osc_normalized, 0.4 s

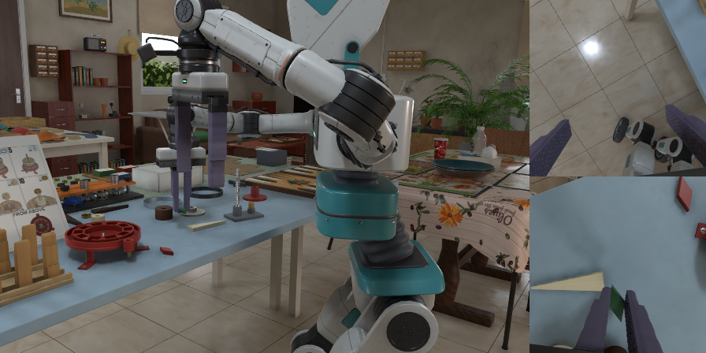R 510 -75 73, 0 0 -100, 88 48 0, 19. L 360 420 271, 0 0 -100, 56 -83 0, 128. Base. Camera 201 1207 427, 6 -98 -20, -100 -6 3

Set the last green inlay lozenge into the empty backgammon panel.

[-0.247, -0.492, 0.100, -0.002, 0.000, -0.318, 0.85, 0.000, 0.000, 0.000, 0.000, 0.000, 0.000, -1.00, 0.000, 0.000, 0.000]
